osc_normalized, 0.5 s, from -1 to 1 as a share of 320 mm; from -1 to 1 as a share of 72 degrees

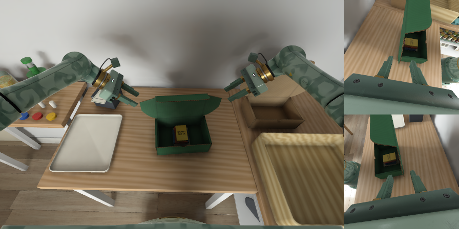R 567 -232 219, -1 71 -70, 100 6 4, 44. L 541 148 216, 2 -70 -71, -100 -1 -2, 44. Base. Head 0 52. Camera 116 0 654, 62 0 -79, 0 -100 0

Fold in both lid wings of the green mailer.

[0.002, -0.001, -0.001, 0.001, 0.004, 0.001, 0.19, 0.042, -0.001, 0.004, -0.003, 0.002, -0.001, 0.20, 0.000, 0.000, 0.000, 0.000, 0.000]
